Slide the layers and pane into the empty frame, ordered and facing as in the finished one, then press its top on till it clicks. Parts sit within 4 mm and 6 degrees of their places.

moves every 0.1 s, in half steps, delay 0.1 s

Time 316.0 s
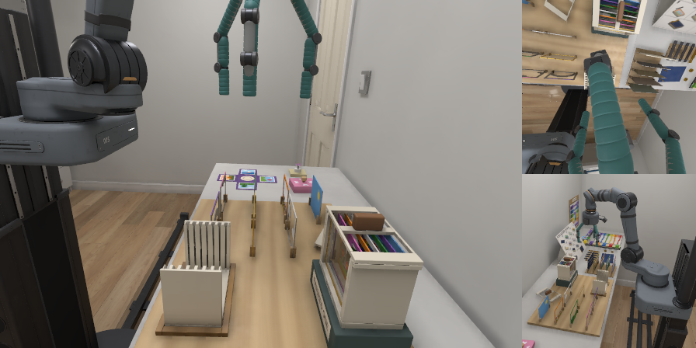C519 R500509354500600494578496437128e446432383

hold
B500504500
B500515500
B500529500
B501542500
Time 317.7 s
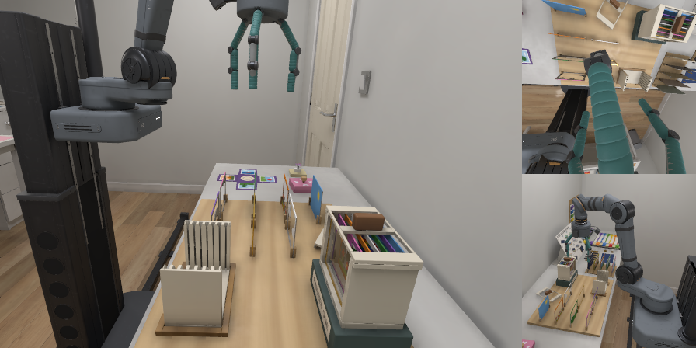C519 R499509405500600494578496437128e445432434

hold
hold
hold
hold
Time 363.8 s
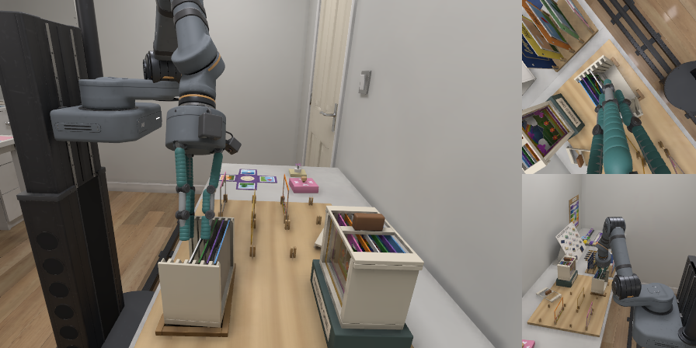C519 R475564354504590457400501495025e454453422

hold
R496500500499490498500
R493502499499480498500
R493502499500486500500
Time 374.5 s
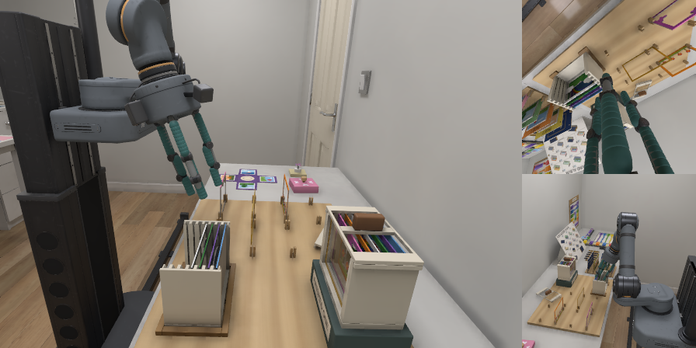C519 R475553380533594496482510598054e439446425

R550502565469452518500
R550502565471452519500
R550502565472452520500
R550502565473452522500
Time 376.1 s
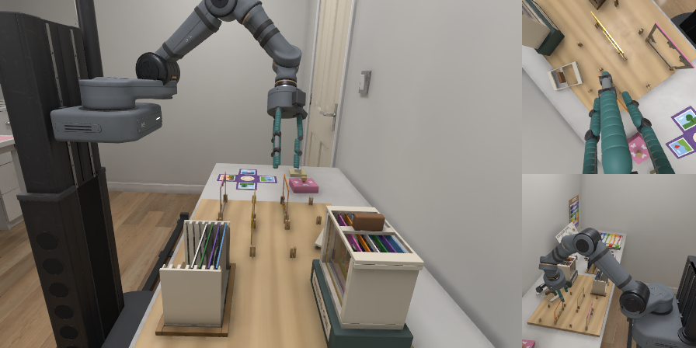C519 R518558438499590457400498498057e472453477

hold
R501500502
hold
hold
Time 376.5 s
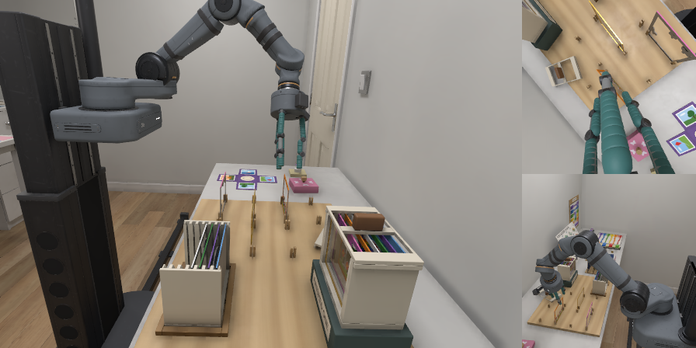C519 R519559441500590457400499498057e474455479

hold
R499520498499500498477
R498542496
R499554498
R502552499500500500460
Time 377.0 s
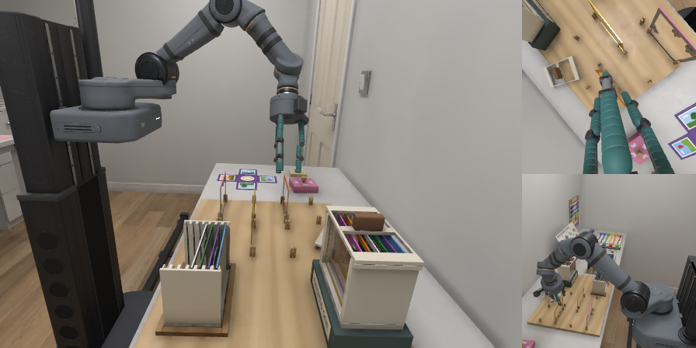C519 R519565440500590457400500498048e476459478

R500536500500500500460
R500518500500498500464
hold
hold
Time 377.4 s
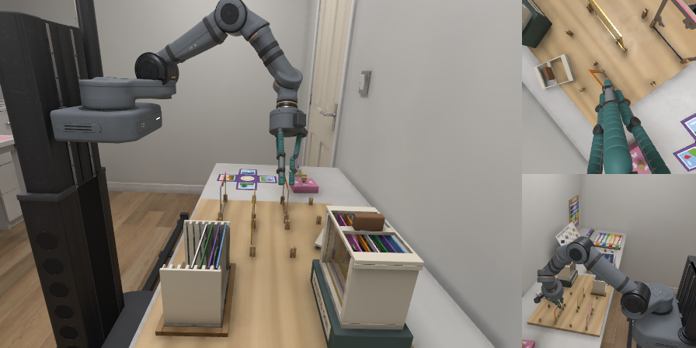C519 R519571440500590457400499498018e478463478

R500500500
hold
R500496500
R500480500
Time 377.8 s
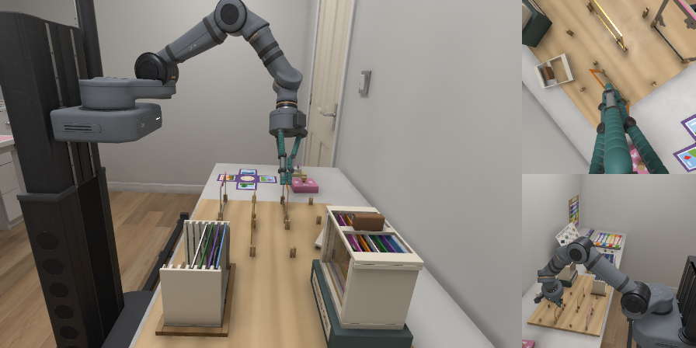C519 R519571440500590457400499498007e478462478

R498460501
R498438501500500500500
R499420498
R496406491
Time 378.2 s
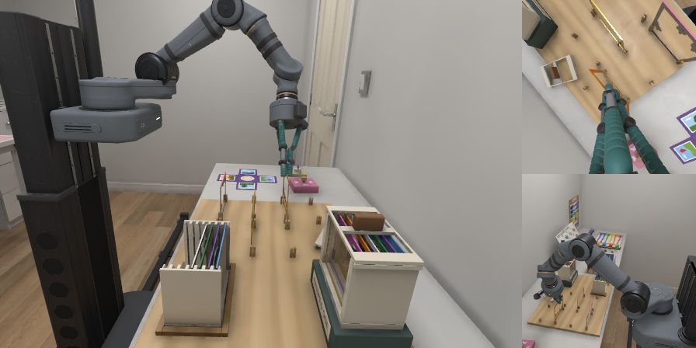C519 R519563440501590457400500498006e475457478

R490402480
R477412458
R466430436
R457458417
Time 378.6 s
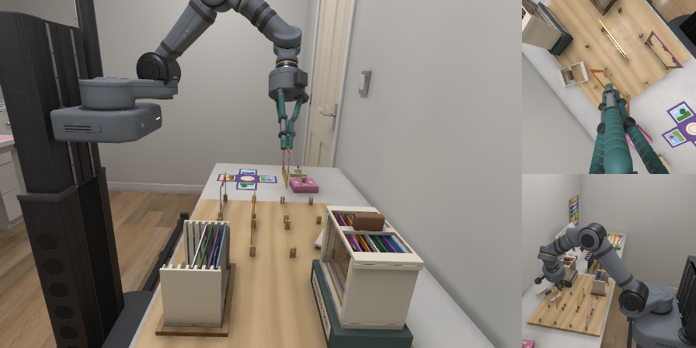C519 R516541434501590457400500497006e463444475

R452480408
R450494404
R449500405
R449502405
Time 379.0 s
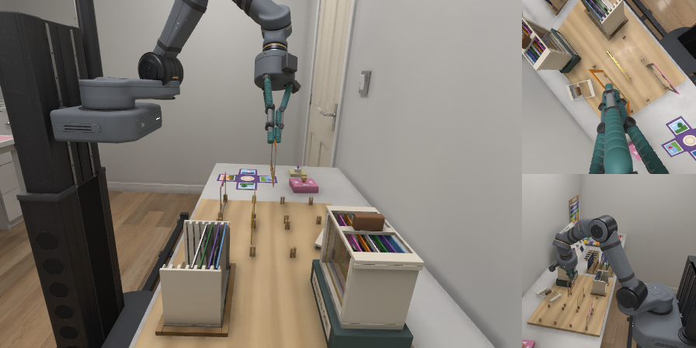C519 R507537416501590457400500498006e459441467

R450500404499502498500
R450502404
R449502405
R449500405
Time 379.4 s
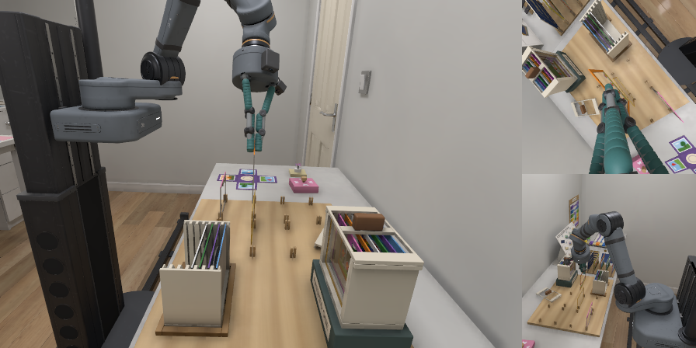C519 R495537395501590457400501498006e454439457

R449500405e488506448
R449500405
R449500407498500501500
R450502409
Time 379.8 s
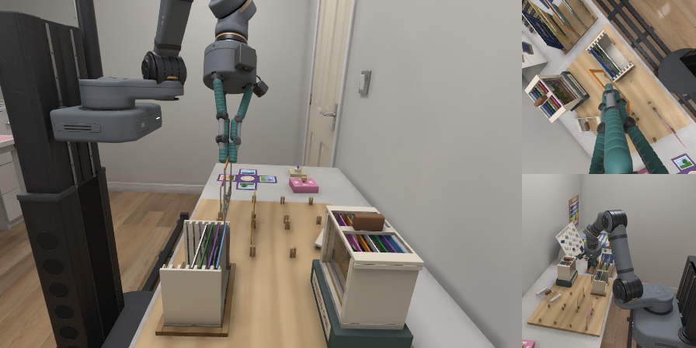C519 R484537374501591458400501498006e452439445

R455504413
R467512438
R480518465
R491512487
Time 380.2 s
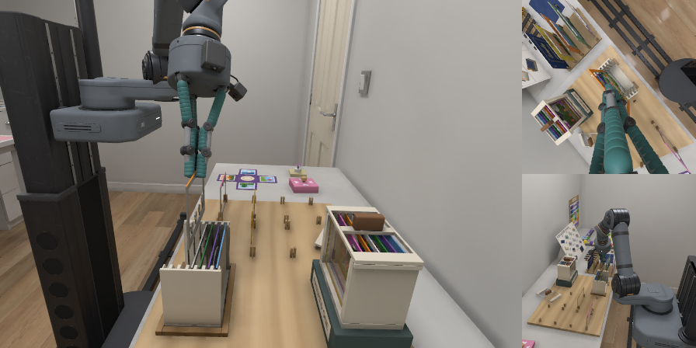C519 R475539357501591458400501498006e450441432

hold
hold
hold
hold
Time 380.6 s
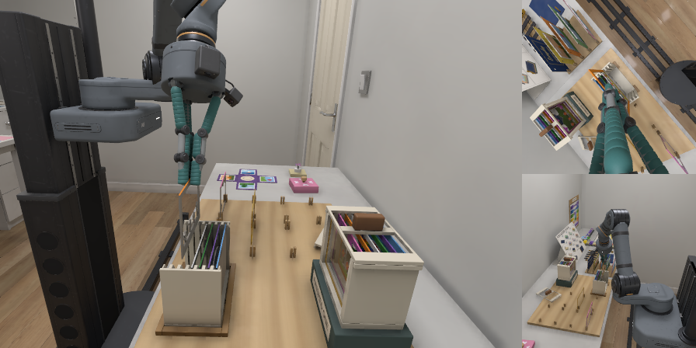C519 R474541355501590457400501498006e449442430

R501510502
R502518504499500498500
R501524502
R498530501
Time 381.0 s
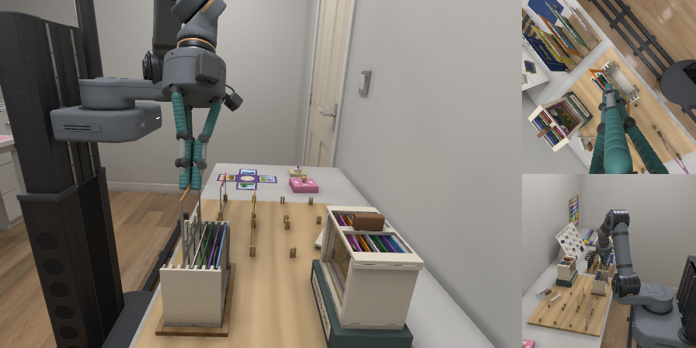C519 R474543355502590457400501498006e450442430

R500544500
R500558500
R500568500
R500570500
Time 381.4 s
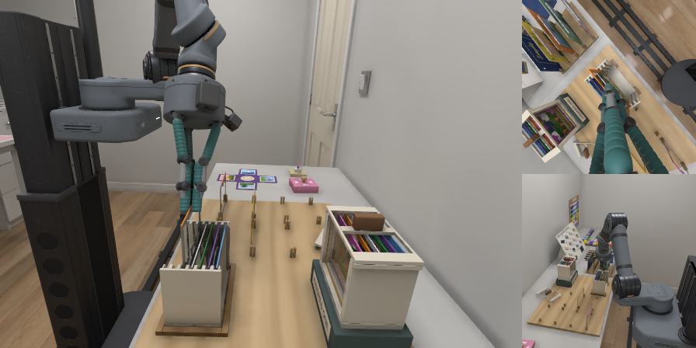C519 R474554355502590457400501499006e452447427

R500556500
R500536500500500500510
R500518500
hold
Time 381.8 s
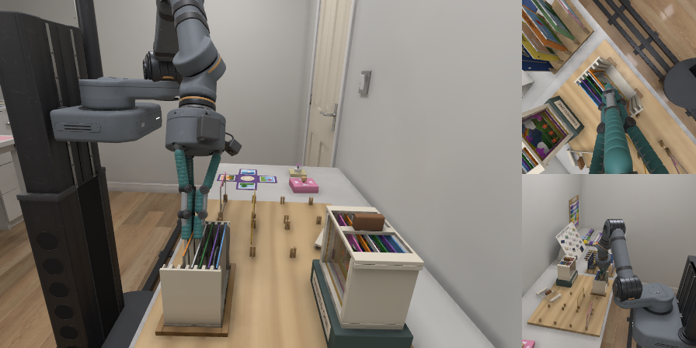C519 R474565355502590457400501499009e454455423

hold
R500498500500500500508
R498496501
R498492501
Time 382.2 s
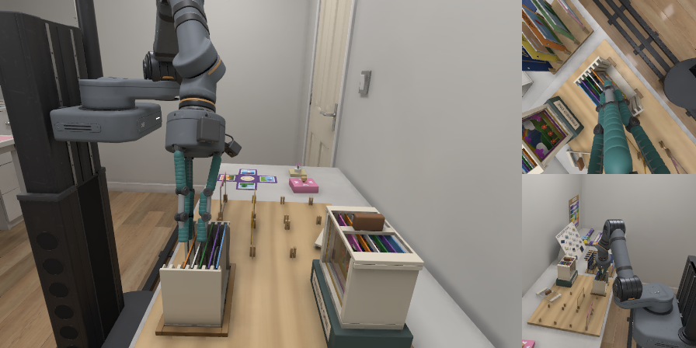C519 R474565355502590457400501499023e454456423

hold
hold
hold
R501478502
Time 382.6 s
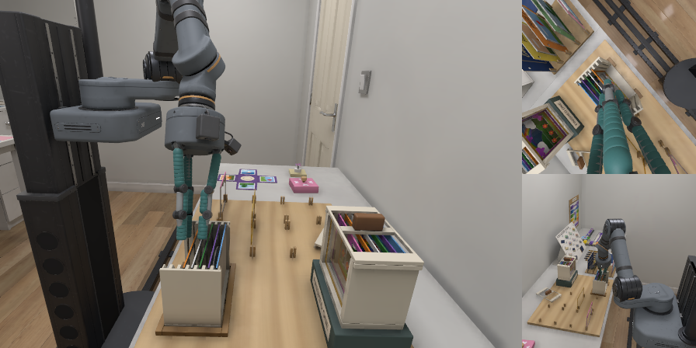C519 R473564355502590457400501498025e453455424

R500456509500500500532
R501460542502500499500
R501476578503500501500
R502490599
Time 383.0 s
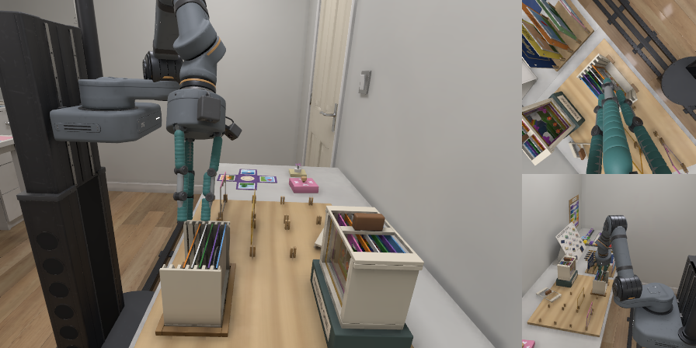C519 R473557364502591458400501498038e451448432

R501500606503500501500
R500504605
R501506602503500501500
R500506605504500503500
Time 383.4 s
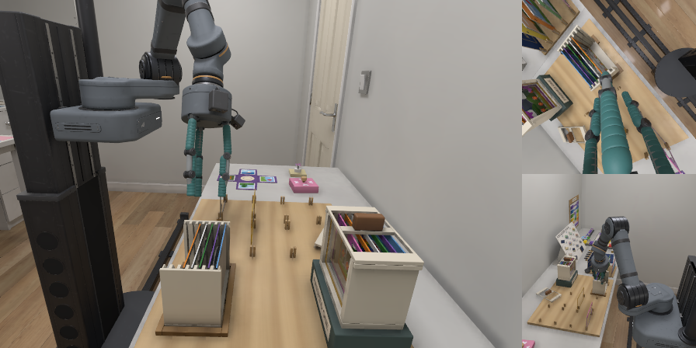C519 R474557387502591459400501498056e448446449

R501504606
R503504606503502501500
R500506605504500500500
R500506605
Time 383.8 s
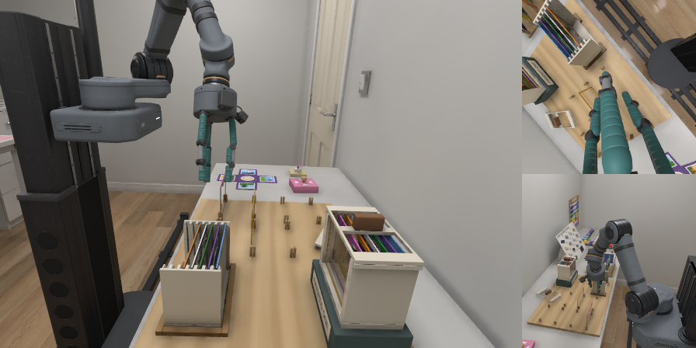C519 R474557408501592460400501498056e445445460

R502506604504500503500
R501506602
R502506595503500501500
R501504573
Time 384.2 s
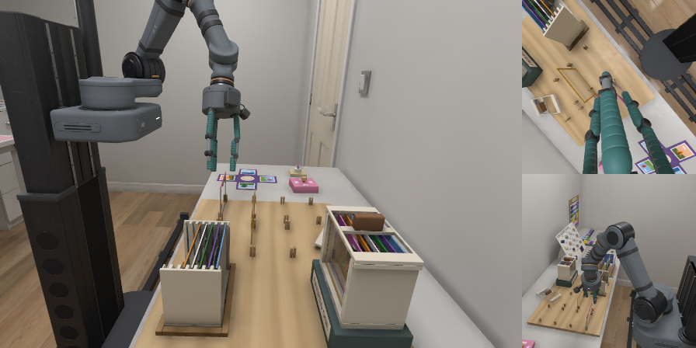C519 R474558430501592461400500498056e442443474

R502502548503500501500
R501502524
hold
hold
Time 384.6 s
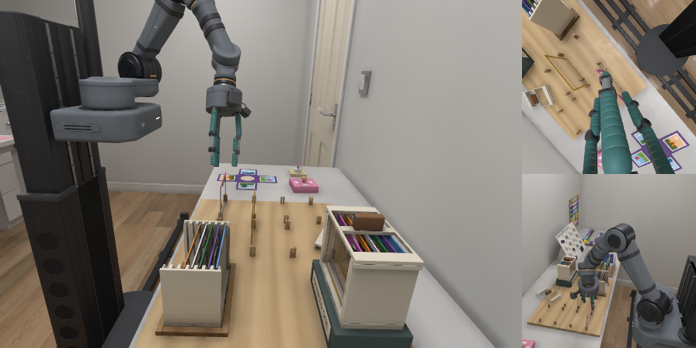C519 R474559439500592462400499498056e441443480

hold
hold
R501522502502500499477
R501546502
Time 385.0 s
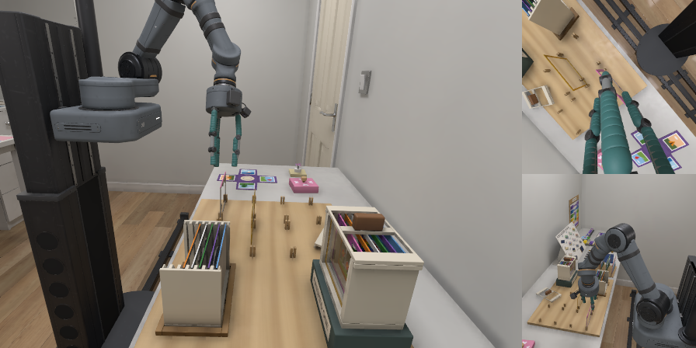C519 R474559439500593462400500498056e441443480

R500556500
R500552500500500500460
R501536502500500500460
R501518502
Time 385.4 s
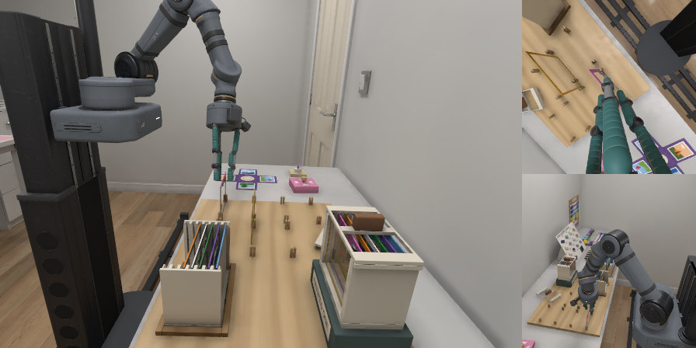C519 R474571439500593463400499498028e446451478

hold
hold
hold
R497480499
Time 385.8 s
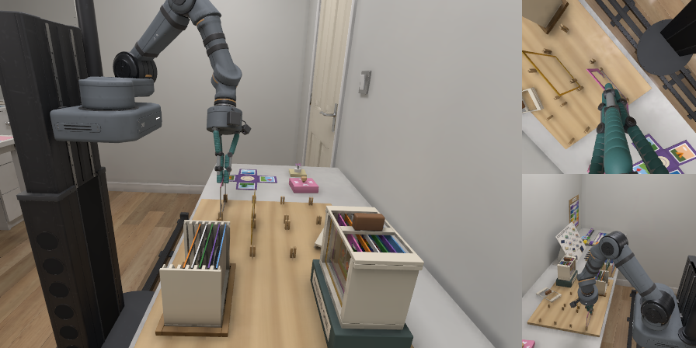C519 R474572440500593463400500498007e447452477

R497458499
R500436500
R499420498
R498408492
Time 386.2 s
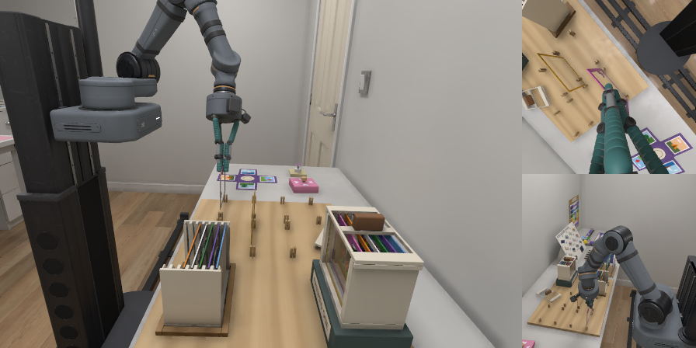C519 R474561440501593463400500498006e443446479

R499404480
R498412454
R498428428
R496456406
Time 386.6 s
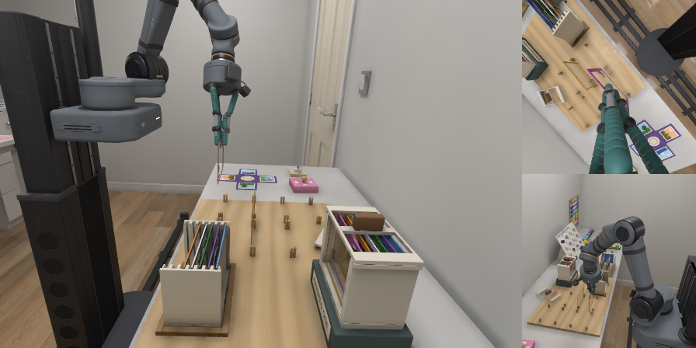C519 R474542433501593463400500498006e434435481

R497480394
R497492390
R495498391497500499500
R493500392
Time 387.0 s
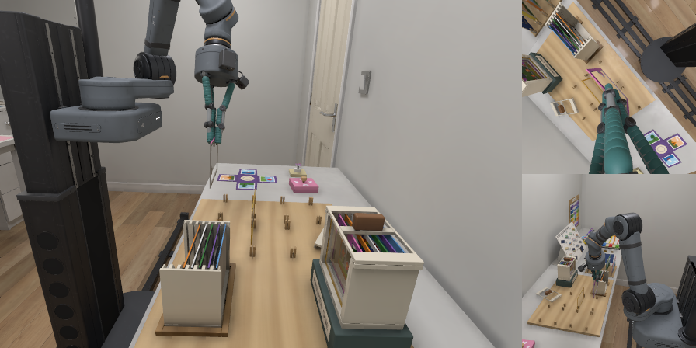C519 R473537410500593464400499498006e436435471

R493500392
R494500394
R494502394
R496500393
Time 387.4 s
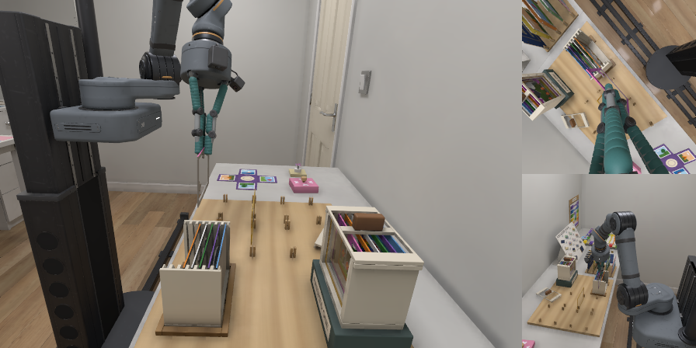C519 R472538386500593463400500498006e442437456

R494500394
R496502397
R495504404
R497512430
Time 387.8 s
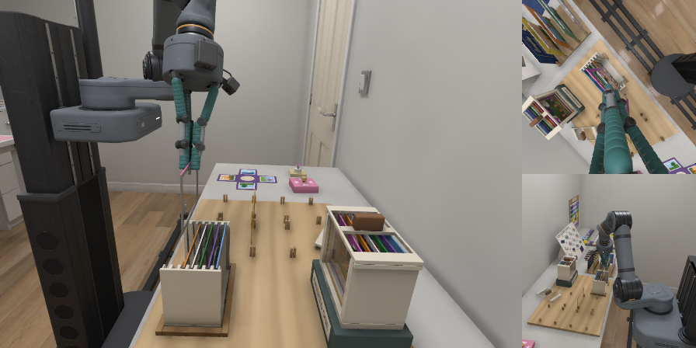C519 R471538363500593464400500498006e446441439

R498518461e505522471
R499512485
hold
R501500502499500498500
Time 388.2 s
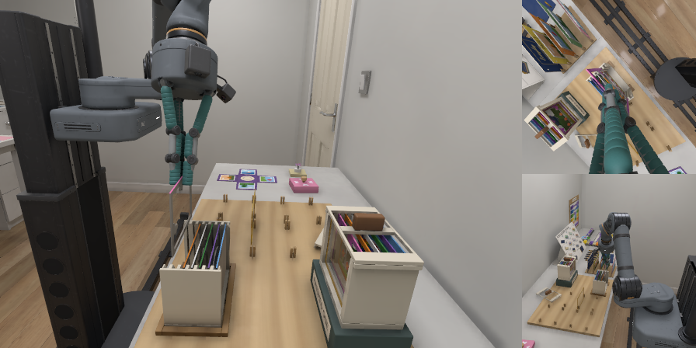C519 R470541355501593463400500498006e448446430

hold
hold
hold
R504510503499502498500
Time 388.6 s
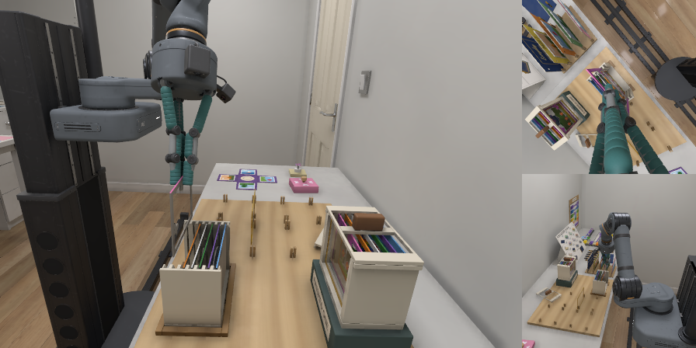C519 R471541355502593463400501498006e448446431

R504520503
R503526501499500498500
R502530499
R500542500
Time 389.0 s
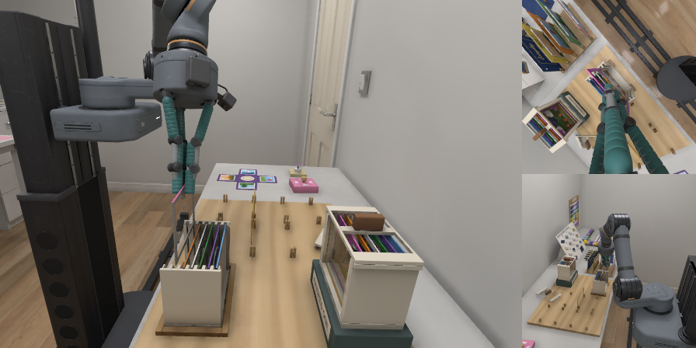C519 R471545355502593462400502499006e448447430

R501556502
R501566502
R500568500
R500556500
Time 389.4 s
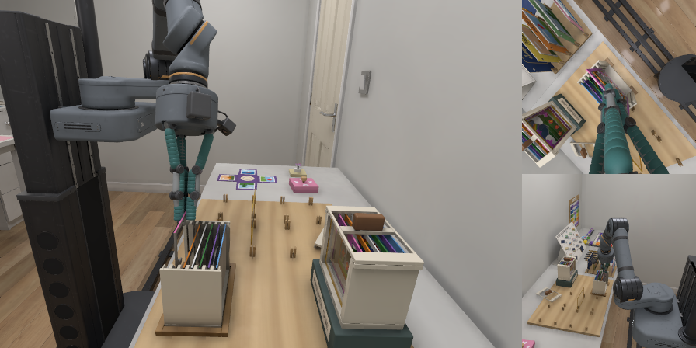C519 R471558356502593462400502499006e450452426

R501538502500500500510
R501516502
R501504502
hold
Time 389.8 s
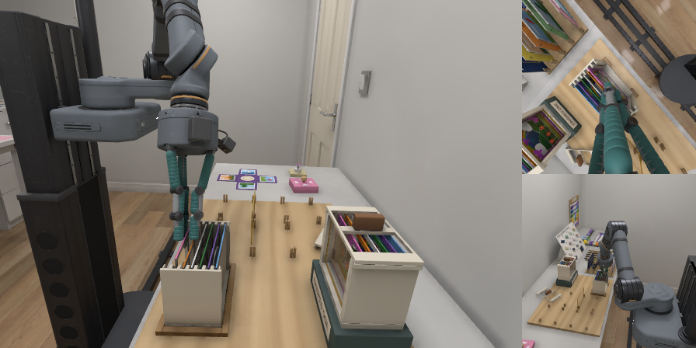C519 R471565356502593462400502499016e451457424

R499500498500500500508
R497496499
R497492499
hold
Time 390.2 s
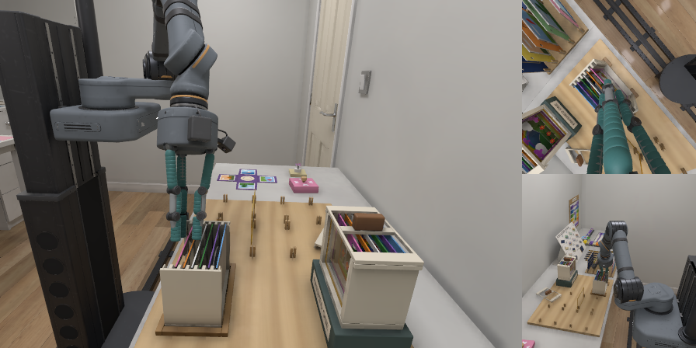C519 R471564356502593462400502499024e451457424

hold
hold
R501478502
R504458509500500500532
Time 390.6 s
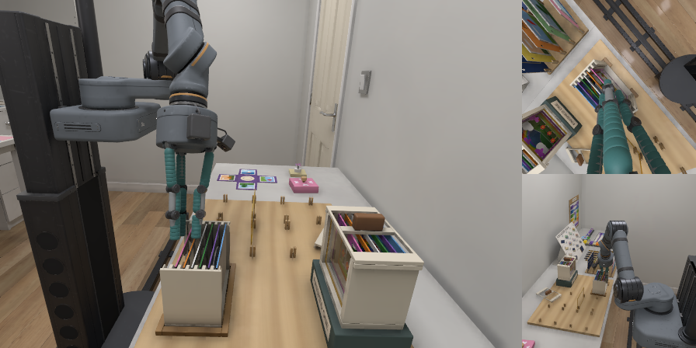C519 R471564356502593462400502499024e451457424

R518462536
R532476565498500501500
R543492583
R546502589498500501500
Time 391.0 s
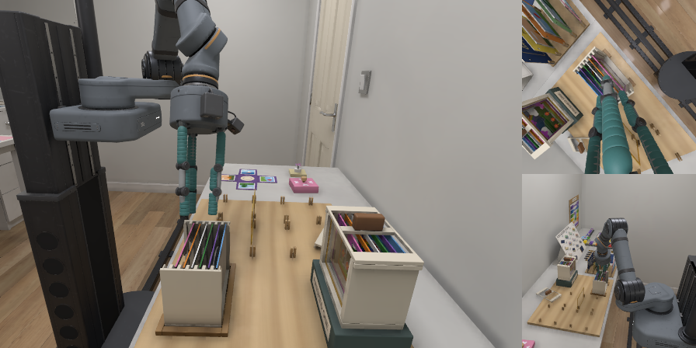C519 R477557368502592461400502499050e451451436

R544508590499500503500
R544508590499500503500
R547508591498500501500
R545508591498500501500
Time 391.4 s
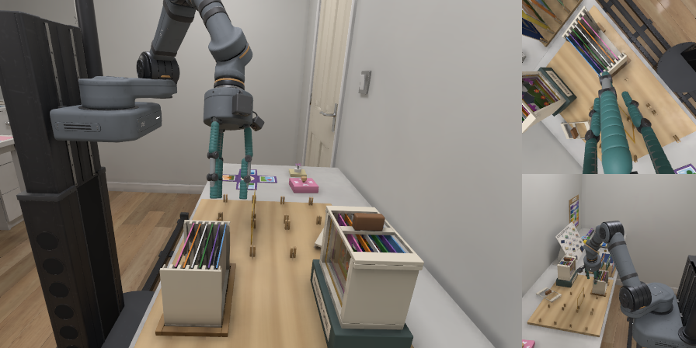C519 R486558385501592460400501499056e454452446

R543508588
R542508580
R532506560500498500500
R520504539
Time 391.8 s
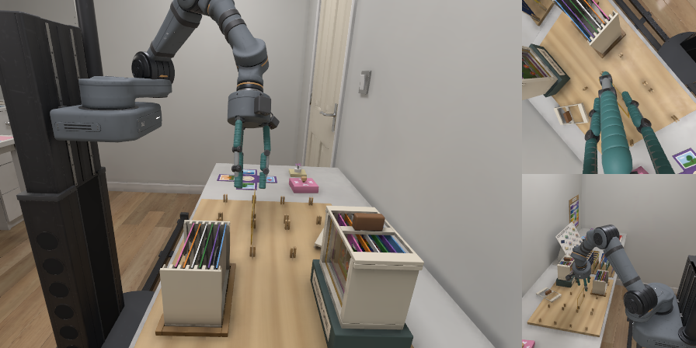C519 R495559404501591459400500498056e457453458

R510502520500500500500
R503502505
hold
hold
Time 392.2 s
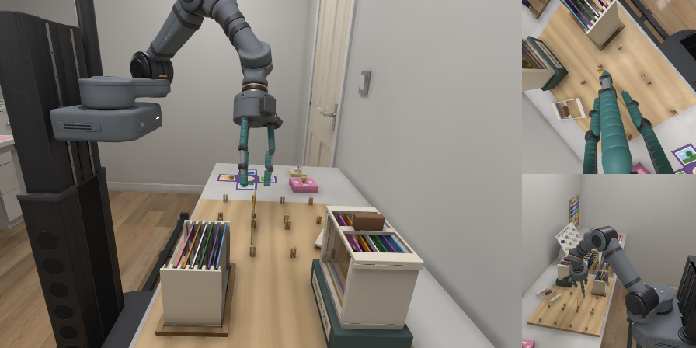C519 R497560407501591459400500498056e458454462

hold
R504516503501504502477
R507532505501508502500
R506546504500506500500
